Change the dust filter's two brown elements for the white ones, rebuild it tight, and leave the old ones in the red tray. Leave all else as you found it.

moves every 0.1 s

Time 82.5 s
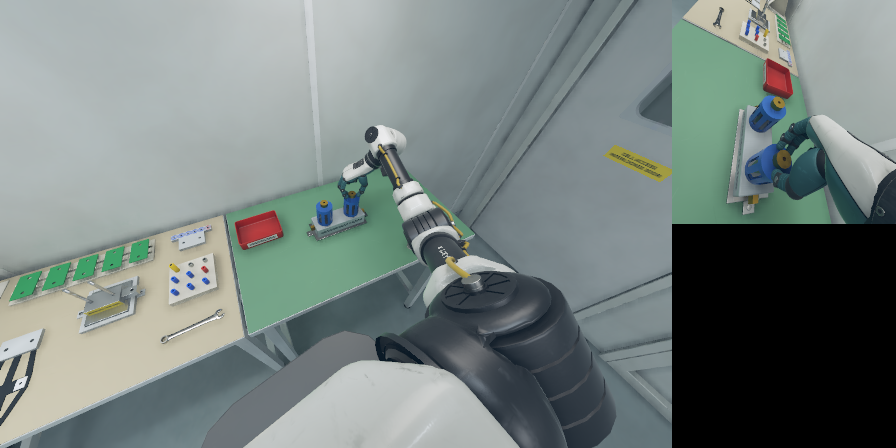C550 R516634400500600500401500511028t514526623i524569625m505568625r490542556l478542551e553595325 E466550

R498498498500544500500
R499499499500547500500
R499499499501548501500
R498498498501548501500t500498500i500501500m501501500r500499504l501498504
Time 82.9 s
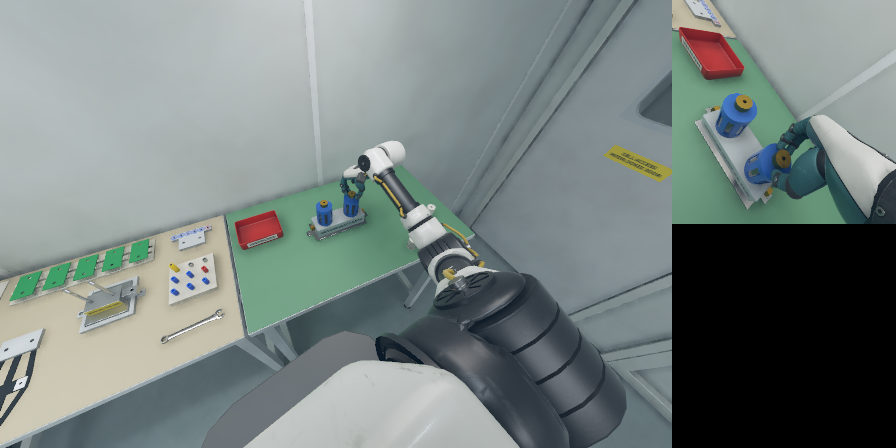C550 R516634400500600500429500571028t515526623i524568625m505568625r490542556l478542551e562604313 E466550

R498498498500550500500t500498501l500499503
R498499499500554500500m501502501r500499507l501498506
R499499499500557499500
R499499500500559499500r500499504l501499504
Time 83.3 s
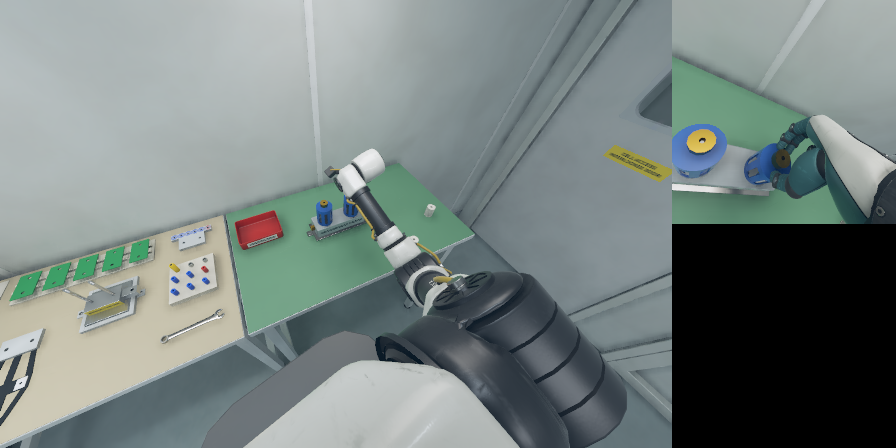C550 R516634400499600500500500600031t514524624i524569625m506570625r490541563l479539557e550613307 E466550

R499499500499560499500i500501501r500500502
R498499499499560499500r500500502
R498499499499561499500l500500501
R499499499499560498500t501502500i500498500m500498500
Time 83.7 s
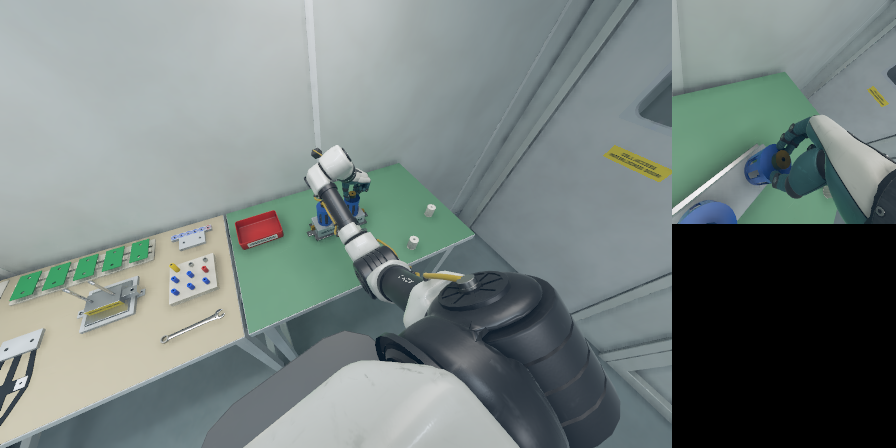C550 R516634401498600500576501565031t515524624i524570626m506570626r490540565l479539559e526611310 E466550

R500498499499557498500t501505500i500494500m500495500
R500497498499552499500t500505500i500494500m500495500
R500497497499544499500t500505500i500495500m500495500
R500497497499527499500t501505499i500497499m500498499
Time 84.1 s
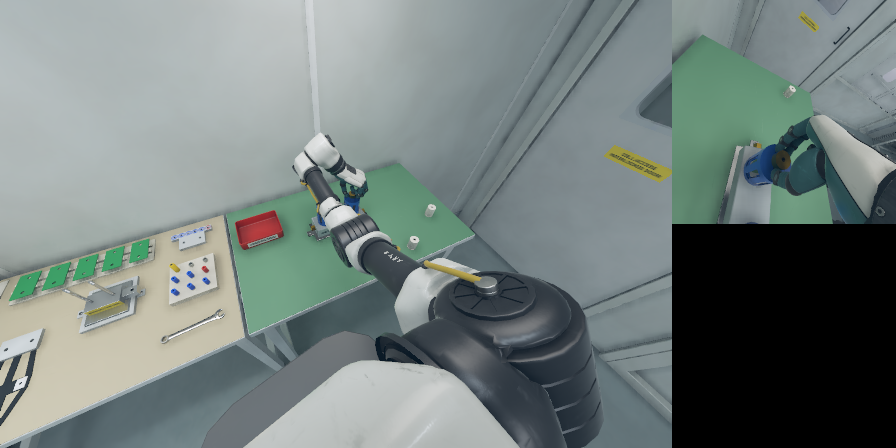C550 R517634401500600500600500502023t514527625i524565626m506565626r490540566l479539559e513596321 E466550

Rt503521494i499491497m500492496r500500498l500501498
R500497498500502500500t504533486i497484494m499485493r500500497l501500497
R500497498t504530488i498486495m499486494l501501497
Rt504530488i498484495m499485494r500500497l501501498
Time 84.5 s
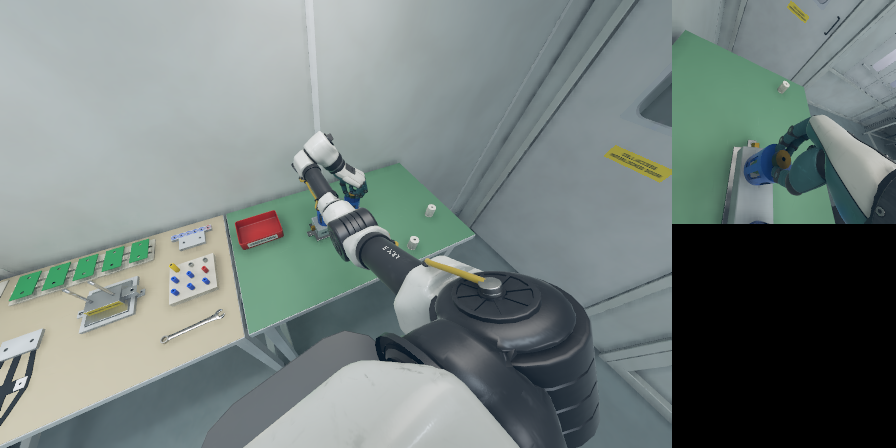C550 R516635400500600500600500498018t515530624i524563625m506564625r490540563l479540556e512593323 E466550

Rt503530488r500500497l501500498
R500497498500499500500t503527490i497486496m500487495l500500498
R500497498500498500500t502522492i497489496m500490496r500500497l500500498
R500497498500488500500t501516495i498492497m500493497l500500498
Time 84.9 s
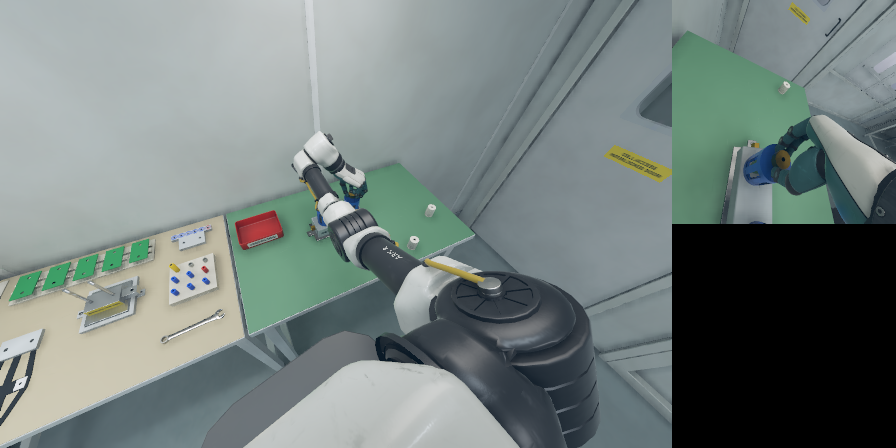C550 R516634400500600500600500500019t515529624i524563626m506564625r490540559l479540554e512593323 E466550

R500497498500472500500t500512497i499494498m500495498r500501497l500501498
R500497498500458501500t499507498i499496499m500497499l500501498
R500498498500449501500t499506498i499497499m500497499
R500498498501444500500t500509498i499495499m500496499r500502499
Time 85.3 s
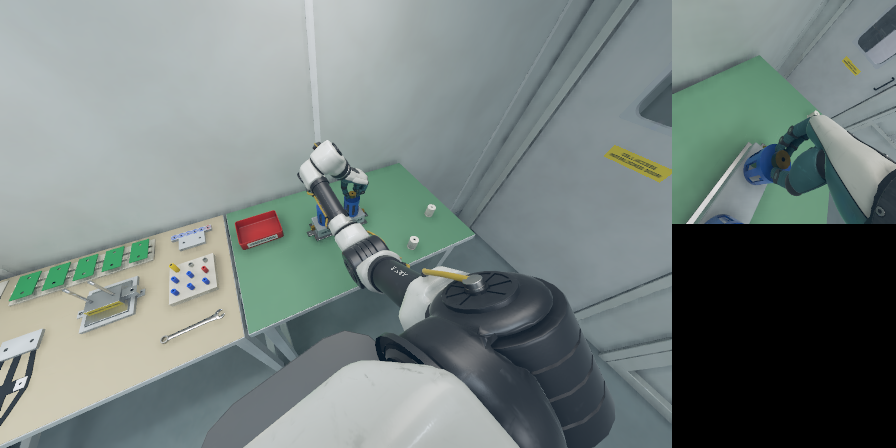C550 R516634401499600499581501559021t515528624i524564626m506564625r490541557l478541552e520607314 E466550

R500498498501441500500t500513497i499493498m500494498
R500498498500441500500t501520494i499490497m500491497
R500498498500440500500t500521493i498489496m500490496l500501500
R500498498500440501500t500519494m500491496
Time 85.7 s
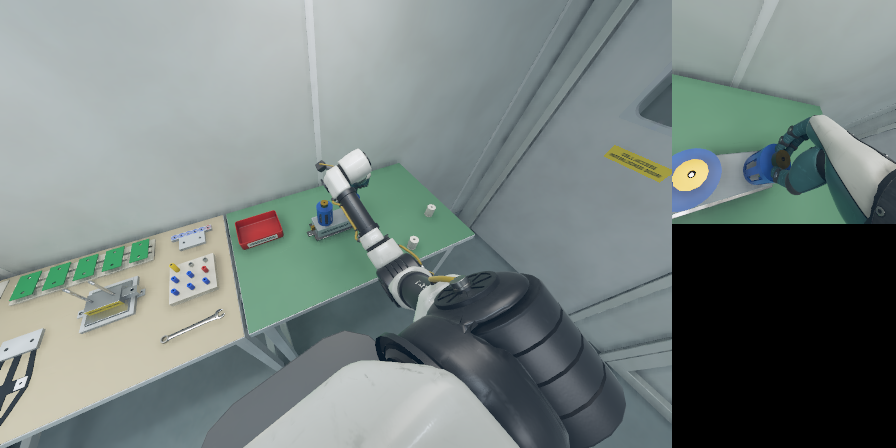C550 R516634401501600500509500600019t516530624i524564625m506564625r490543557l478541552e540615307 E466550

R500497498500441501500t500517494i498490497l500501499
R500497498500442501500r499500499
R500497497500446501500t500518494
R500497497500449502500t500520494i498489497m499490496
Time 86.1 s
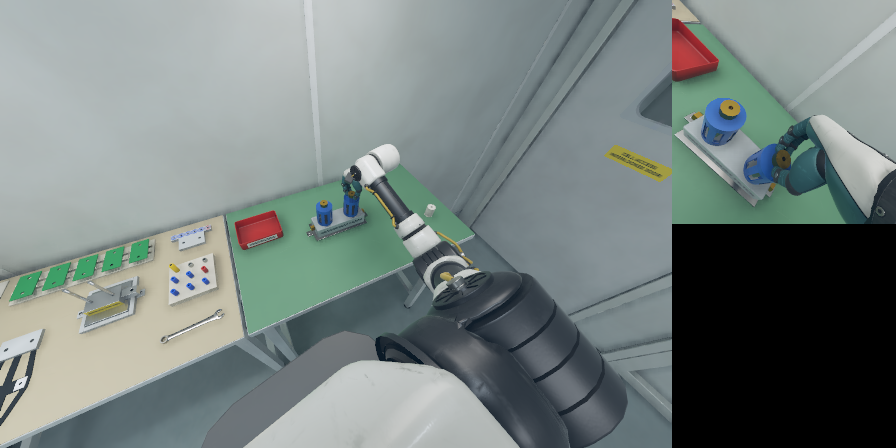C550 R516634400501600500434501575019t515530624i524564625m507565625r489543556l478542551e560607310 E466550

R500497498499451502500i498488496m499489495
R500497498499452501500t501520493
R500497498499453501500t502519494m500489496
R500497498499457501500i499490497
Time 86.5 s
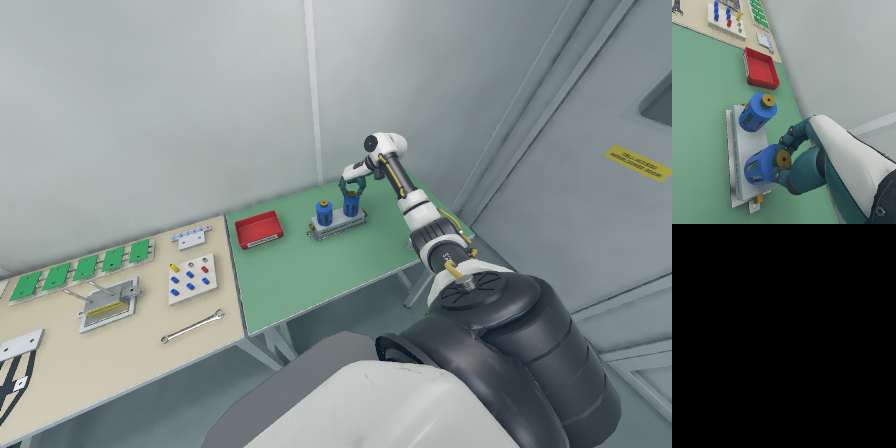C550 R516634400500600500401500517019t514530624i523563625m506565625r489543556l478542551e558598320 E466550

R500497498500462501500
R501497498500466500500t502518494m500490496
R500497498500470500500t501512497i499494498m500493498
R500497497500483500500t500503499i499498499m500498499
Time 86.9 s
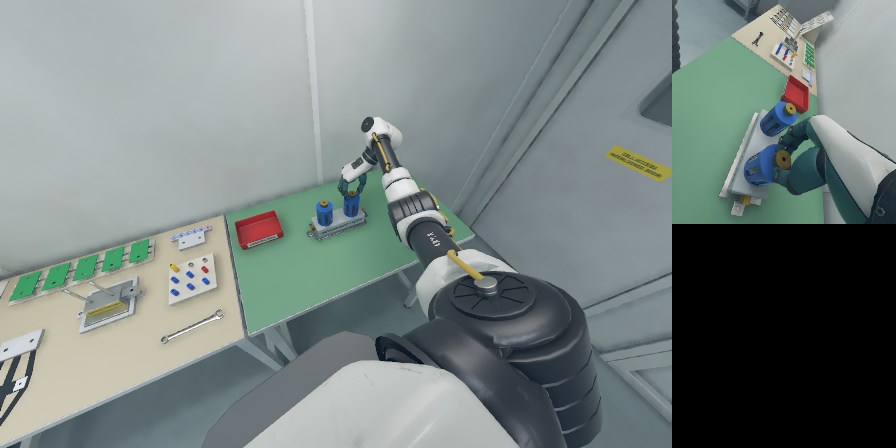C550 R516634400499600500404499472020t514529624i524563625m506564625r489543556l478542551e544587331 E466550

R500497497500500500500t500499500i500502500m500501500
R501498498500518499500t500497500i500504500m500504500
R501498498500530499500t500495500i500506500m500506500r500500501l500500501
R500498497501535500500t501495500i500506500m500506500r500499504l500498503
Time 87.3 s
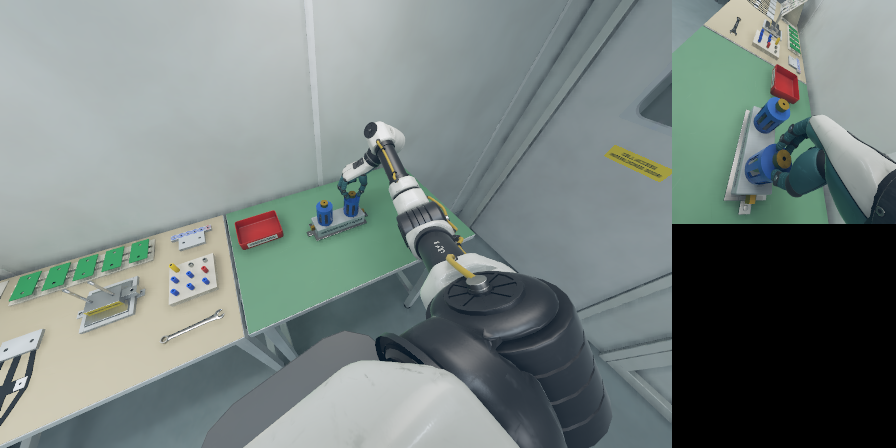C550 R517634400501600500400501499029t514525624i524568625m506570625r489543556l478542551e550592327 E466550

R499498497501539501500t501497500l501497504
R498498498500544501500i500501500m500500499r500498506l501499503
R498498499500548500500m500498500r500500504l501498503
R498498499500548500500r500501504l501498503
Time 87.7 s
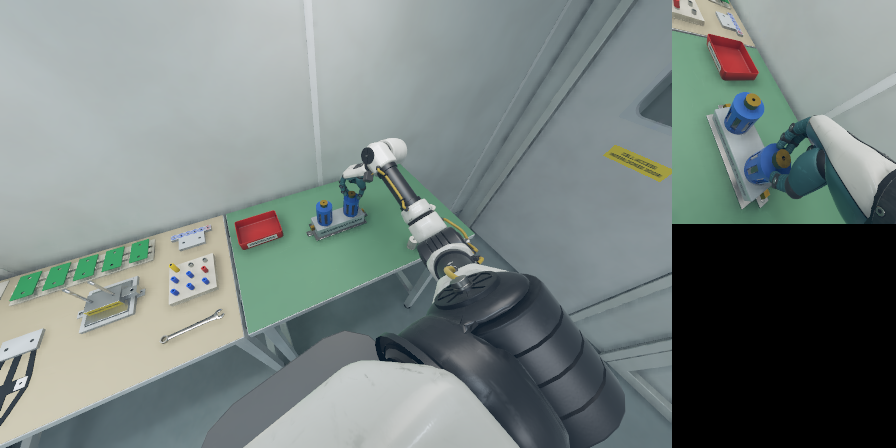C550 R516634400500600500419501559033t515523624i524571625m506571625r490541563l478539556e562601316 E466550

R498498498500548500500r500500502l501499503
R498499498500551500500r500500502
R498499499500554500500
R499499500500558500500r500499501l500500501
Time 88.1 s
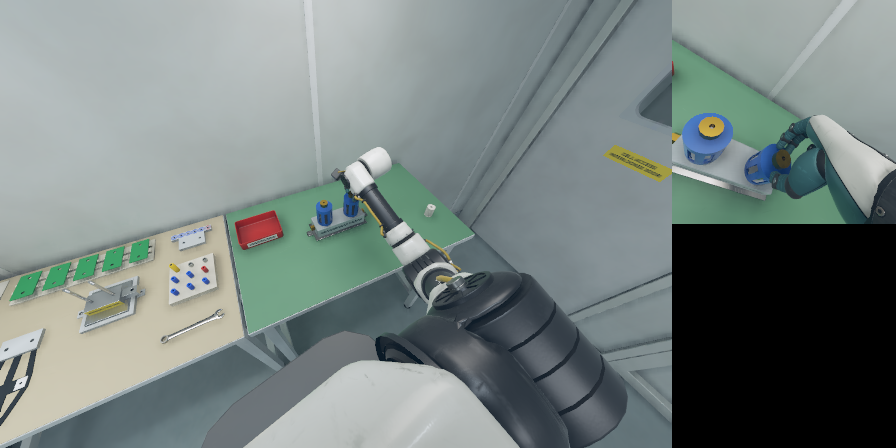C550 R516634400499600500481500598032t515523624i524571625m506570625r490541565l479538558e555611308 E466550

R499499500500559499500
R499499499499560498500r500499501l500501501
R498499499499560498500
R498499499499561499500
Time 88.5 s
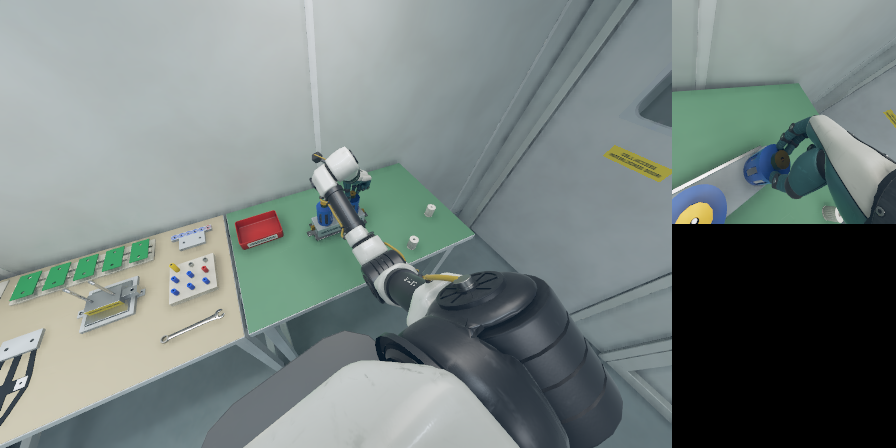C550 R516634401499600500562501579032t515523624i524571625m506570625r490540566l478539559e531613309 E466550

R499499499499560499500t500503500i500498500m500497500
R500498498499556499500t500505500i500495500m500495500
R500497498499551499500t500505500m500495500
R500497498499543499500t500505500i500495500m500495500
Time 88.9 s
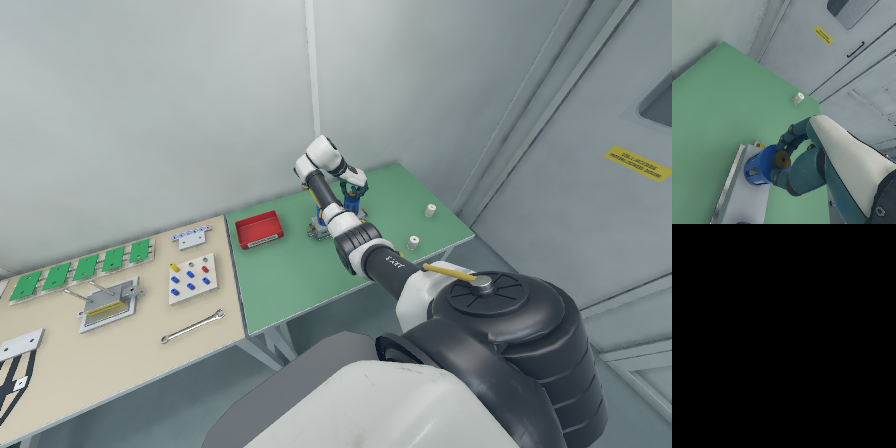C550 R517634401499600500599501513024t515527625i524566625m506566626r490540566l478539559e515600319 E466550

R499497498499525499500t501505499i499498500m500497499
R499497497500504499500t503525491i498489496m499488494r500500498l500500498
R499498497500480500500t506540480i497481492m499480489r500500497l501500497
R500498498500463500500t506540480i497479492m499480490
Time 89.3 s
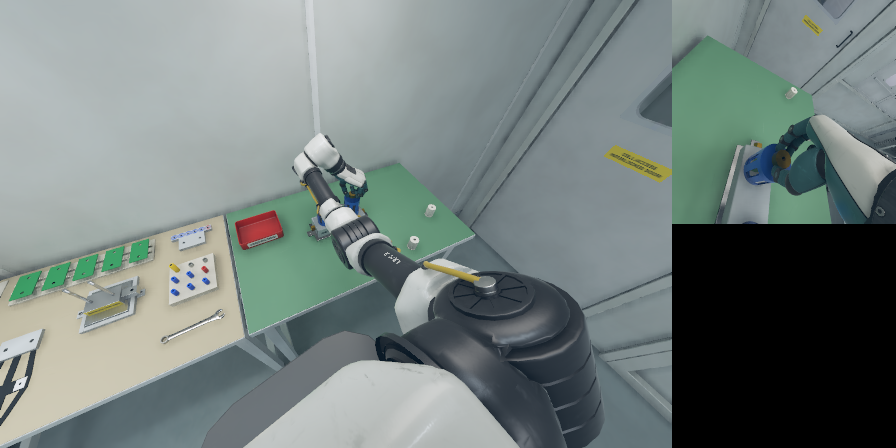C550 R516634400500600500598500518017t516531623i524564625m506563624r490540564l479539557e513597320 E466550

R500497498500452500500t503532486i497482494m500483493r500500497l501501498
R501497498500445500500t501526490i498486495m500487495r500500497l501501498
R500497498500441500500t501527489i498484495l500500498
R500498498501440500500t500526490i498486496r500500497l500500498
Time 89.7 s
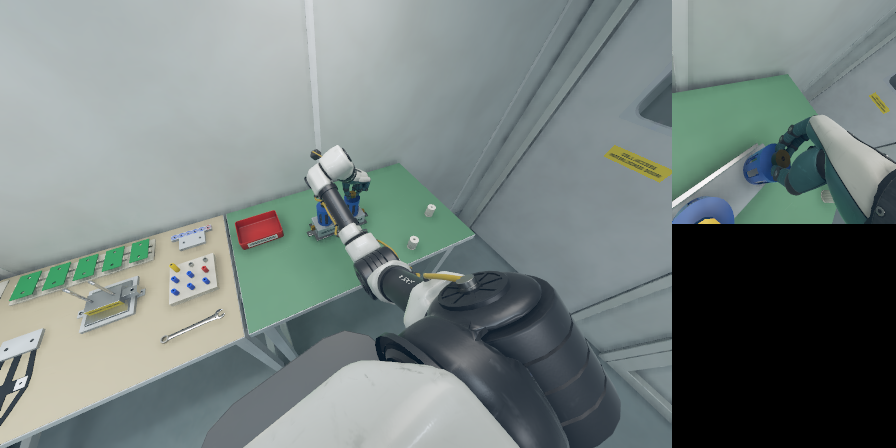C550 R516634400500600499557500582018t517531624i524565625m505563625r490540561l479540555e527612310 E466550

R500498499501441501500t500524491i498488496m500488495l500500498
R500497498500440501500t499520493i498490497m500490496r500501497l500501498
R500498498500440500500t499516495i498491497m501492497l500501498
R499498498500441500500t498514495m501492497r500501498
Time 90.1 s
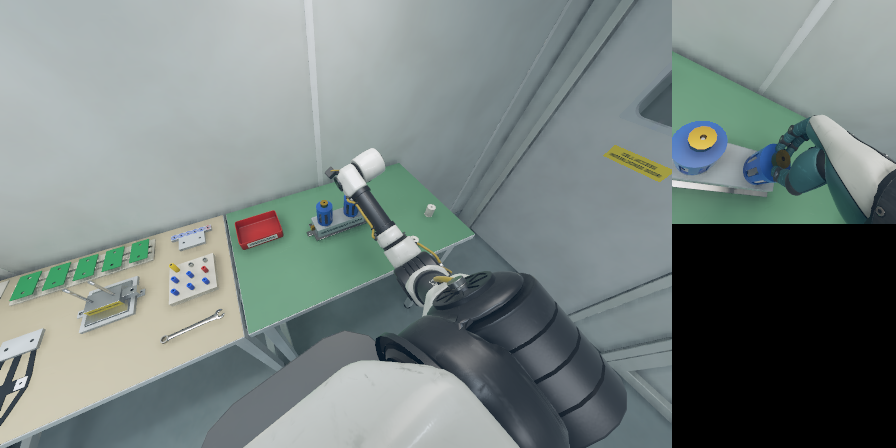C550 R516634400501600500475500597019t516531624i524565625m506564625r490541558l478541552e550613307 E466550

R499498498500444501500r500501498l500501499
R500498498499447501500t500518494i499489497m500490496l500501499
R500497498499451501500t502524492i498487496m499488495r500501499
R500497498499453501500t503527490i498486495m499486494r500502499
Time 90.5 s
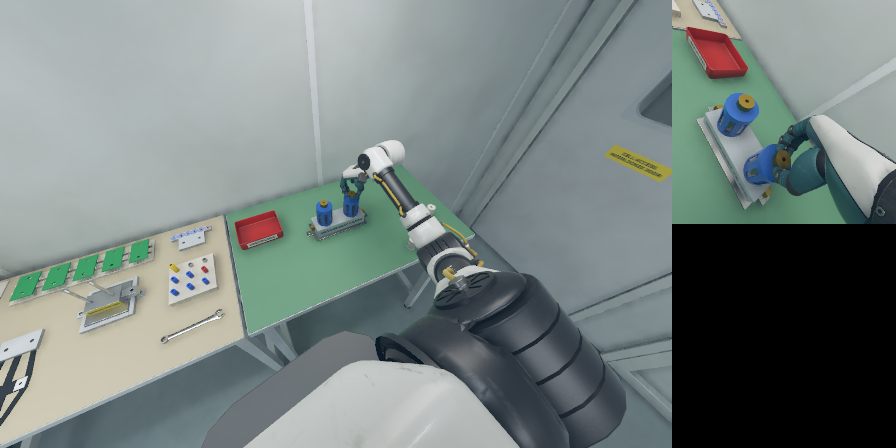C550 R516634400501600501416501554018t514531624i524564625m505564625r490542556l478542551e562603314 E466550

R500497498499452501500t503526490
R500497498499455501500
R500497498500460501500t502524491i498487496
R500497498500464500500t502522492i498489496m501488495
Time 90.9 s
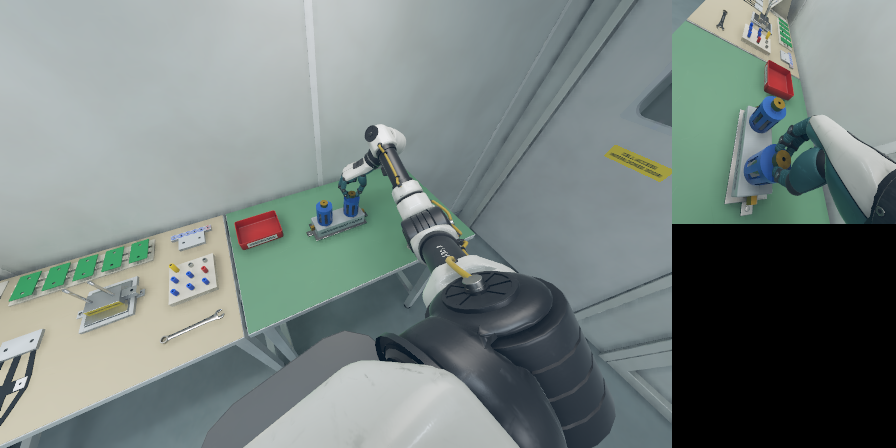C550 R516634400500600500400500495018t514531624i524564625m505564625r490543555l478542551e552594325 E466550

R500497498500468500500t501514496i498493498m501493497
R500497497500478500500t500506498i499497499m500497499
R500497497500492500500t500499500i500501500m499500500
R501498497500511499500t500498500i500503500m499502500
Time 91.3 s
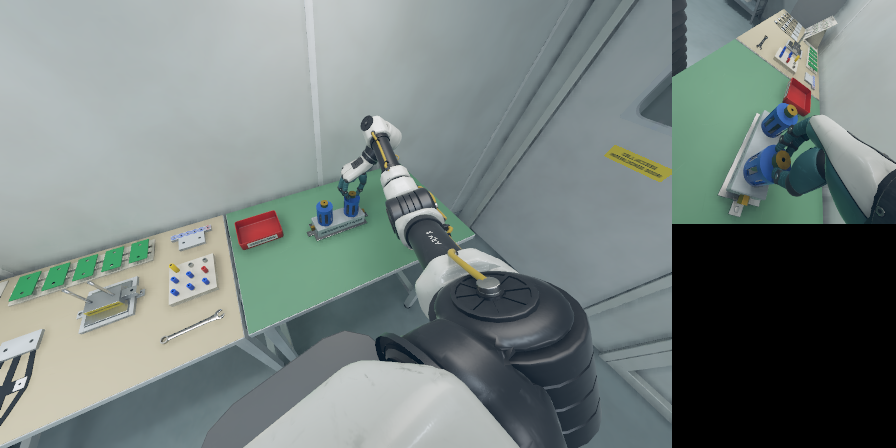C550 R516634400500600500404499473021t514528624i524565625m505564625r490543555l478542551e543586331 E466550

R501498497500526499500t500497500i500504500m500505500
R501498497500534500500t501495500i500506500m500506500r500498504l500499503
R499498498500538501500i500504500m501505500
R498498499500542500500i500501500m501502500r500498507l501498506
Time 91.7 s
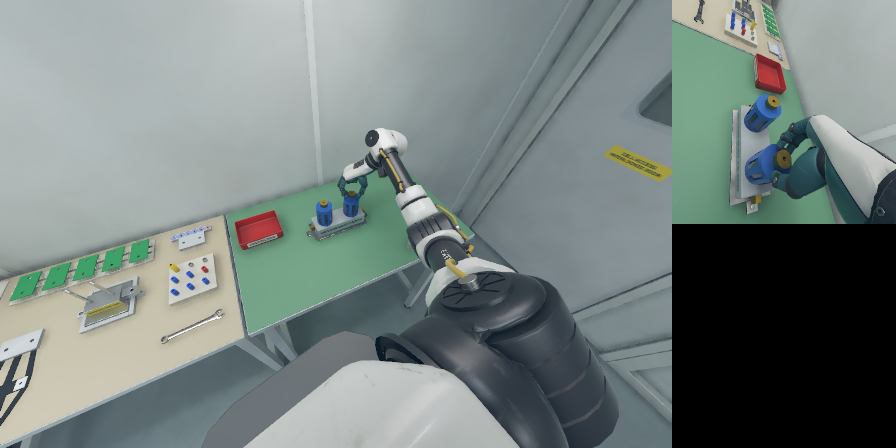C550 R516634400500600499402500522032t515524624i524571625m505571625r490541559l478541554e556596323 E466550

R498498498500545500500r500500504l501499503
R498498498501548500500i499500500r500500504l501498503
R499498498501548500500l501499503
R498499499500549500500r500500502
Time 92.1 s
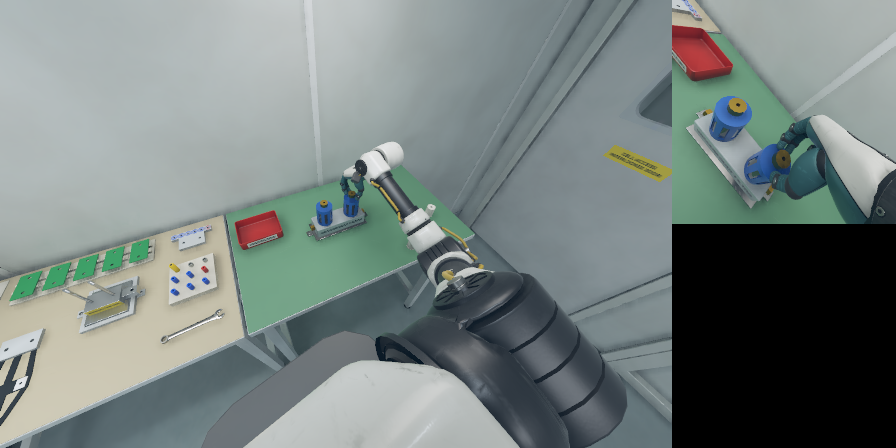C550 R516634400500600500438500578032t515523624i523570625m506571625r490541564l479539558e562605312 E466550

R498499499500553500500r500500502l500500502
R498499499500557500500
R499499499500559499500r500499501
R499499500499559499500
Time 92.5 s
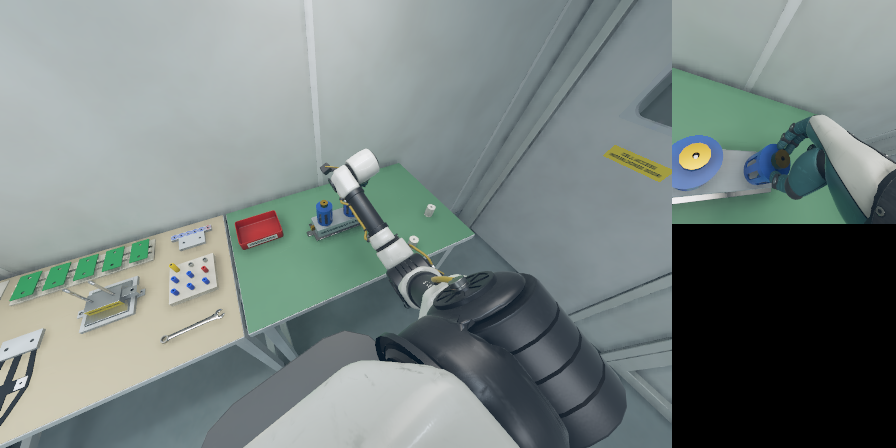C550 R516634400499600500514500599032t515523624i523570625m506571625r490541566l479539560e545614307 E466550

R499499499499560499500
R499499499499561499500
R499499499499560498500
R499498499499558498500t500504500i500497500m500495500
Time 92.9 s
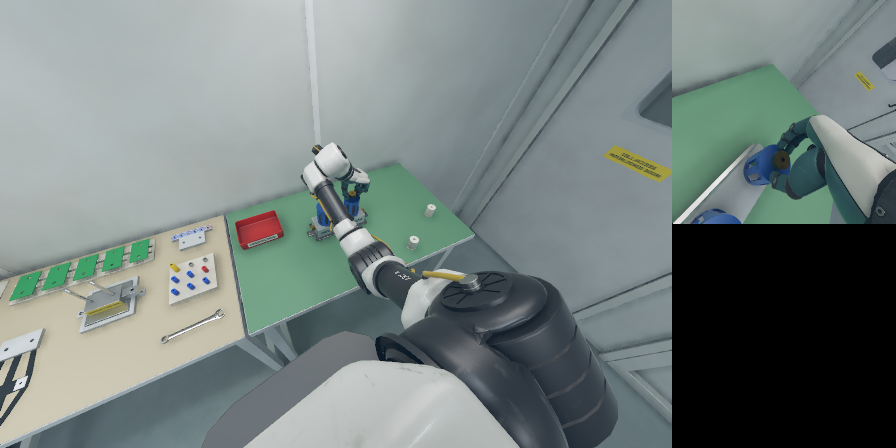C550 R517634401499600500584501554032t515523624i523570625m506571625r490540566l479539560e523609312 E466550

R499498498499553499500
R499497498499548499500t500504500i500497500m500495500
R500497498499533499500t500503500i500497500m500496500
R500497497500515500500t500501500i500497500
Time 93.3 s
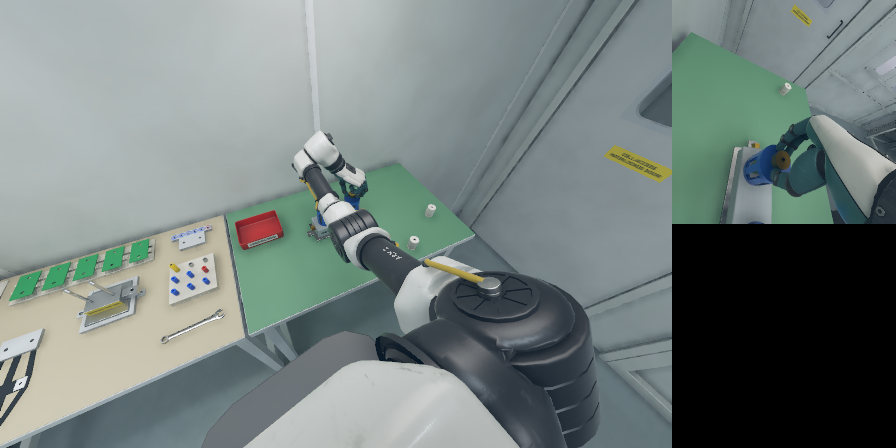C550 R517634401500600500600500499024t515527624i523566625m506565626r490540566l479539560e512594323 E466550

R500498497500503500500t500499500i500496500m500499500
Rt501503499i501500500m500498499
Rt502519494i499494498m500491496r500500498l500501498
Rt503530489i498489496m500486494r500500497l501500497
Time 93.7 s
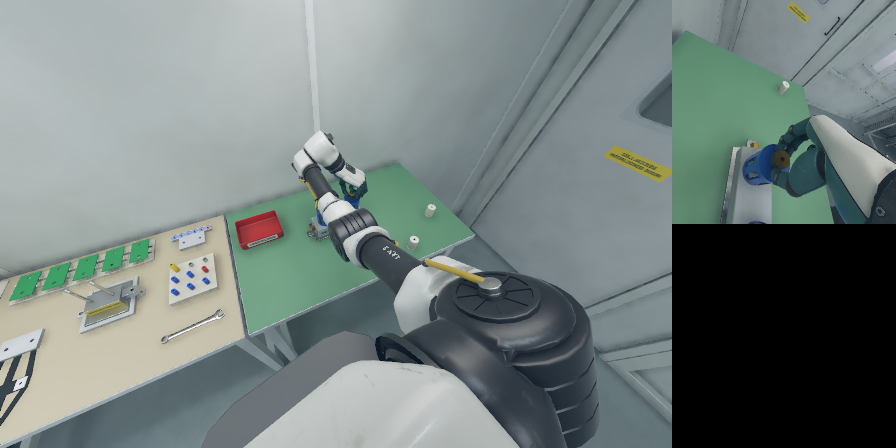C550 R516634400500600500600500498020t515529623i523564625m506563625r490540565l479539558e512593323 E466550

R500498499500499500500t503533487i498486495m499485493l501500497
R500497499500493500500t504534485i498484494m499483492r500500497l501500497
R500497499500477500500r500500497
R500498499501462500500t505535485i498482494m499482492l500500498
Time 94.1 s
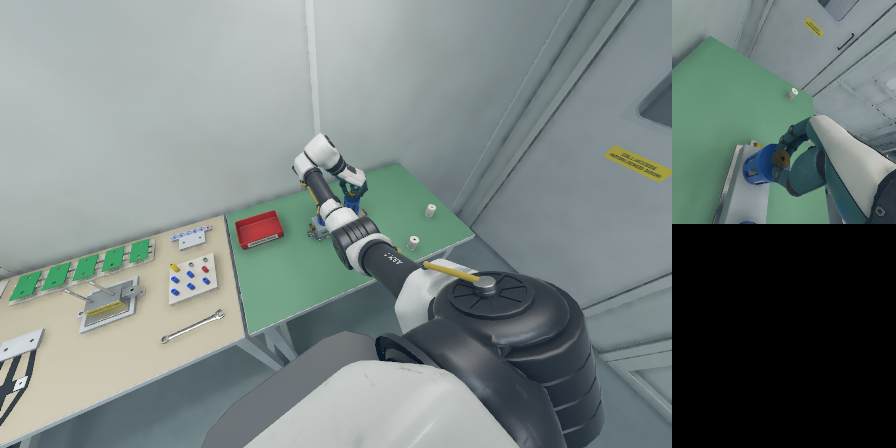C550 R516634400500600499598500519018t515531623i524564625m506562625r491540561l479539555e513597321 E466550

R500498499501452501500t505535484r500500497l500500498
R500498499500445501500
R500498499500441500500t503529488i497486495m501486493r500501497l500501498
R499498499501440500500t502523492i498489497m502490496l500501498
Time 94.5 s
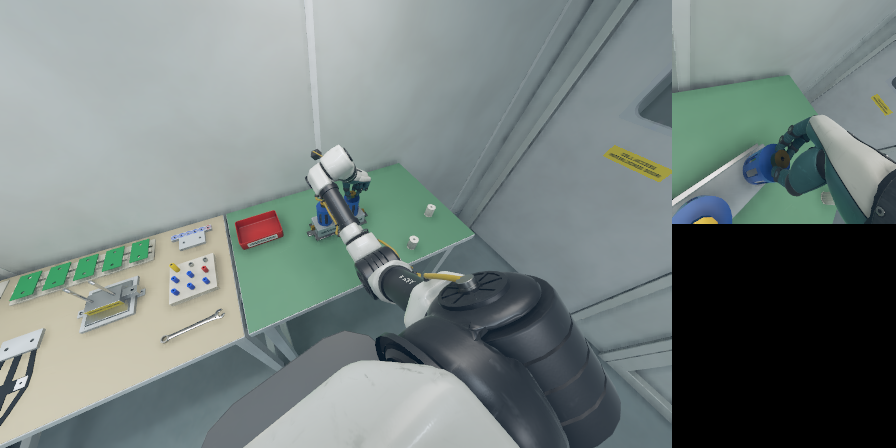C550 R516634401500600499555501584017t515530624i524564625m505561625r491541558l479540553e527612310 E466550

R499498498501440500500t501519494i498491498m502492497
R499498498500440500500t500516495i499493498m501493497r499501499l500501499
R498498498500441500500t500513496i499494498m500494497
R498498498500442501500t499510498i499495499m500494498r499501499l500501499
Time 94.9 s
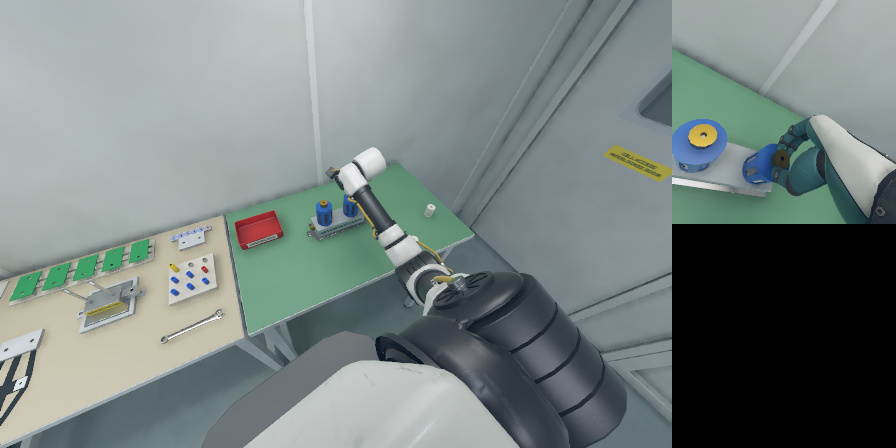C550 R516634401501600500472500596019t515530624i524565625m506563625r490541557l478541551e550613307 E466550

R499498497500445501500t500512497i499493498m500493497r500502499
R499498497499449501500t502519494i499489497m500489496
R499499497499451501500
R499499497499452501500t502518494
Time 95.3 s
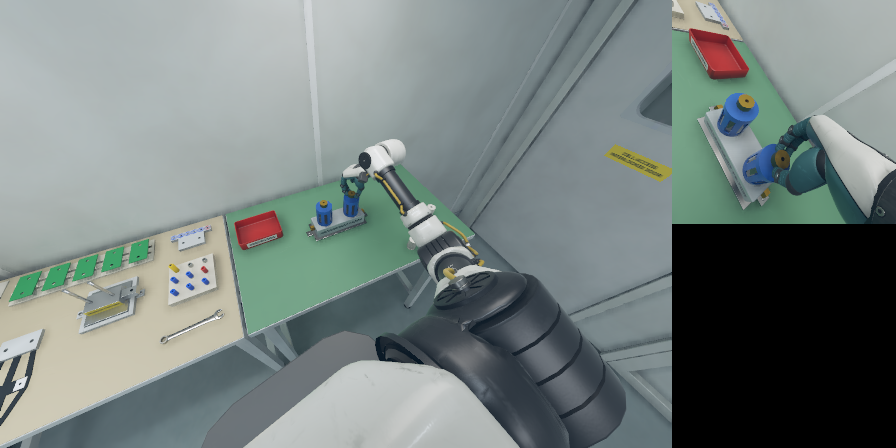C550 R516634400501600501415500552019t514530624i524564625m506563625r490543556l478542551e562603314 E466550

R500498497499452501500t502517495i498491497m499490496
R500498497499456500500t502516495i498492497
R500498497499461500500t502515495m500491496
R500498497499465500500
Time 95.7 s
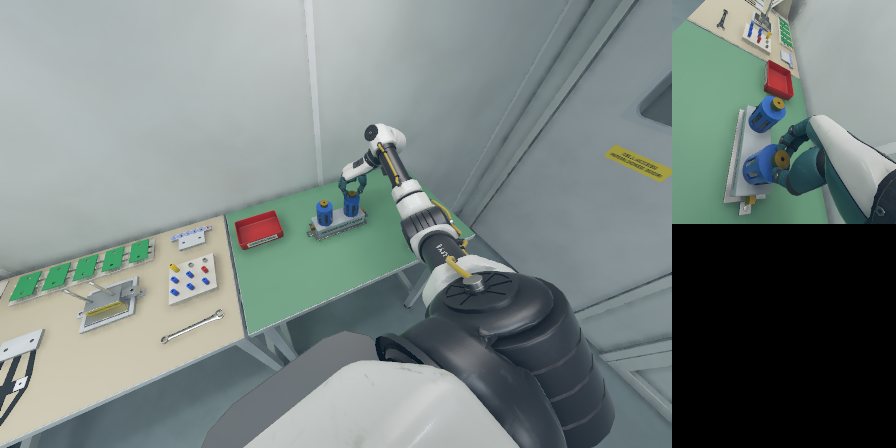C550 R516634401500600501400500495019t514529624i523564625m506562625r490543556l478542551e552594325 E466550

R500498496499468500500t502514496i499493498m500493497
R500498496499479500500t500505499i500497499m499497499
R501498496500494500500t500499500i500501500m499501500
R501498496500512499500t500497500i500503500m500503500
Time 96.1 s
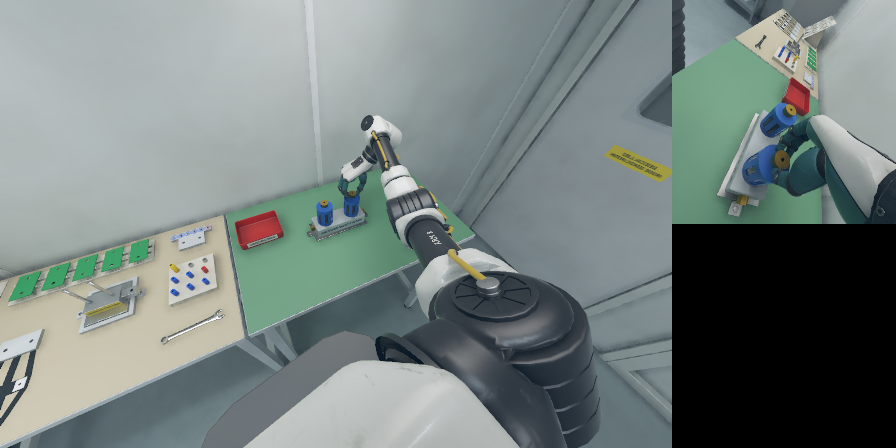C550 R516634400499600500404499474022t514528624i523565625m505563625r490543556l478542551e543586331 E466550

R501498496500527499500t500496500i500505500m500505500
R501498497500534499500t501496500i500506500m501507500r500500503l500499501
R500499497500539500500i500503500m501507500r500499504l500498505
R499499498500544501500r500496505l500499504
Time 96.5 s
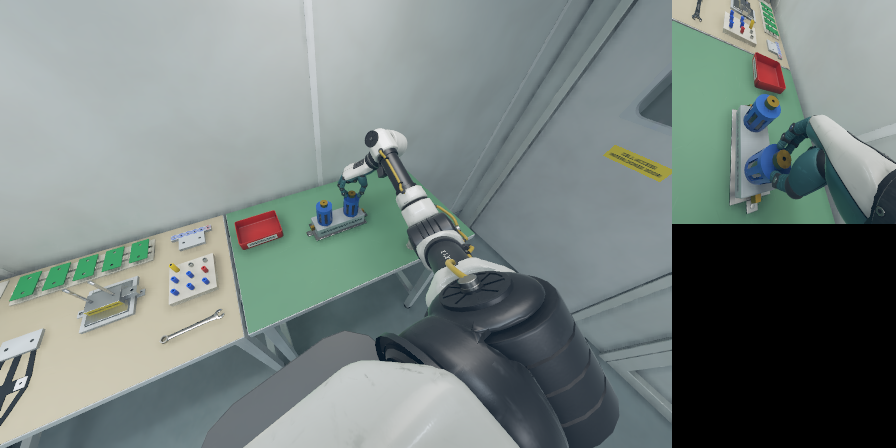C550 R516634400501600500403501524033t515523624i523571625m506571625r490542559l478540554e556597322 E466550

R498499498500546501500m500501500r500498505l501499506
R498498499500547500500m500499500r500500504
R498498499500548500500m500498500r500501503l501499504
R498498499500550500500r500500502l500500502
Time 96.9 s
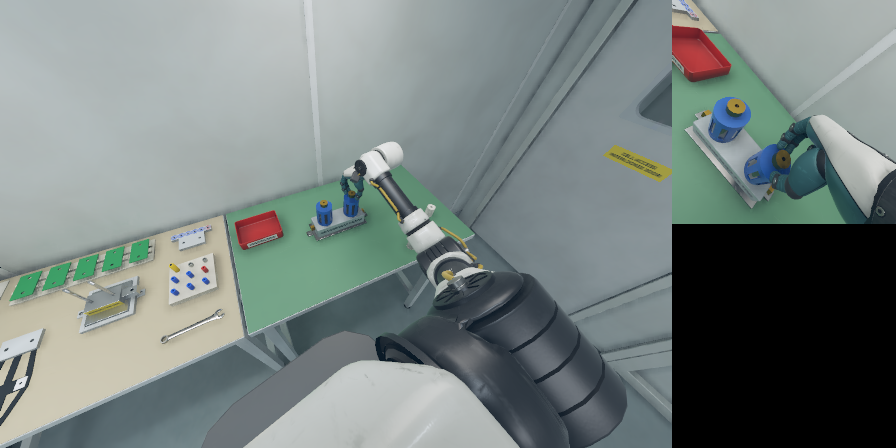C550 R516634400500600499440500580033t515523624i523570625m506571625r490541564l479539559e562605312 E466550

R499499499500553500500
R499499499500556499500r500499501
R499499499500559499500
R498499499500560499500r500500501
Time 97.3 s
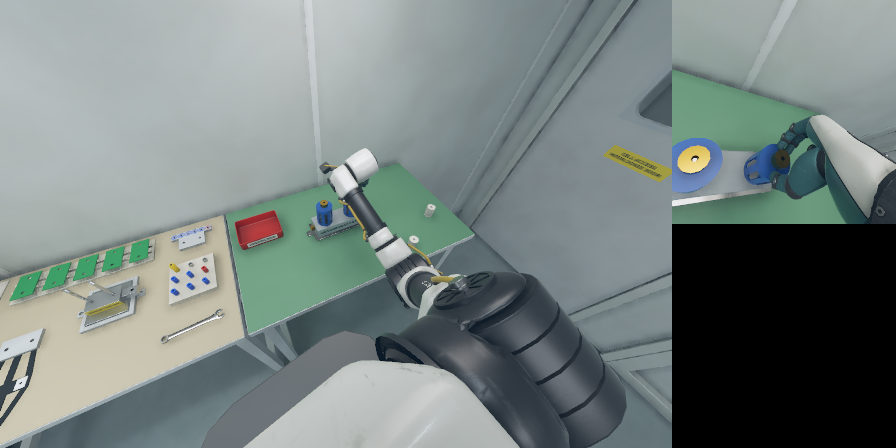C550 R516634401498600500516500599032t515523624i523570625m506570625r490540566l479539559e545614307 E466550

R499499499499560498500
R499499499499561498500
R499498499499560499500
R499498499499557499500t500504500i500497500m500495500
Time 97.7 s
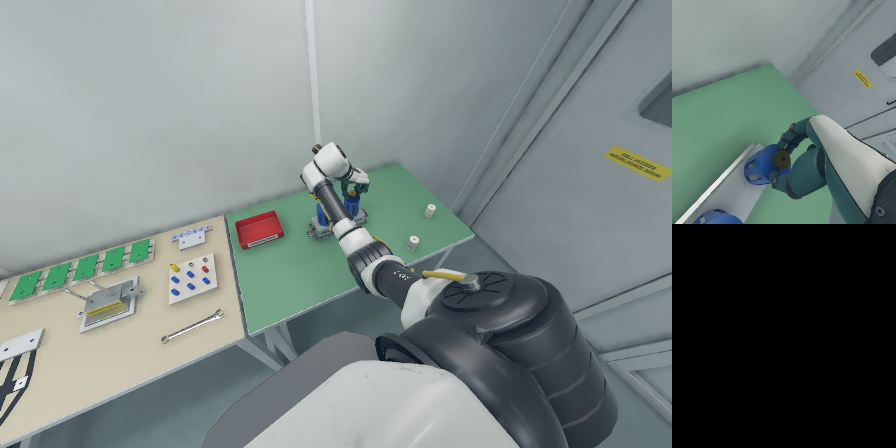C550 R516634401498600500585501552032t515523624i523570625m506570625r490540566l479539559e523609312 E466550

R499497499499553499500
R499497498499548499500t500504500i500497500m500495500
R500497497499531499500t500504500i500497500m500496500
R500497497500510499500t500504500i500497500m500499500
